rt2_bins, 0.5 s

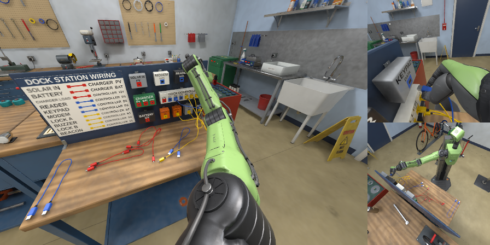R 378 -792 302, 40 -49 -77, -75 -66 3, 4, tips 18 33 124, 16 58 126, 7 45 62, -10 44 56. Base. Head -60 36. Camera 94 -76 552, 41 -70 -58, -86 -50 0

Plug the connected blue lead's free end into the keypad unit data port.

0 127 124 151 155 126 166 255 128 128 128 128 128 128 128 128 128 128 128 128 128 128 128 128 128
